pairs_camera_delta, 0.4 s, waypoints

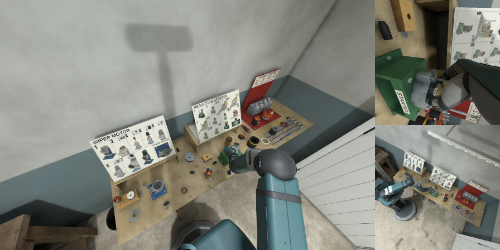R 331 197 925, 61 13 78, -54 -66 53, 14, tips 15 27 125, 15 67 126, 7 45 63. Base. Head 62 50. Camera 961, 0 -64 -77

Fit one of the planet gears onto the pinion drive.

position x=+0 y=-74 z=-89 rotation rx=+0.1 ry=+0.1 rz=-0.4 grip=+1 thumb thumb_x=+0 thumb_y=+0 thumb_z=+0 index index_x=+0 index_y=-1 index_z=+0 middle middle_x=+0 middle_y=+0 middle_z=+1 | base forward=+0 left=+0 turn_left=+0.0
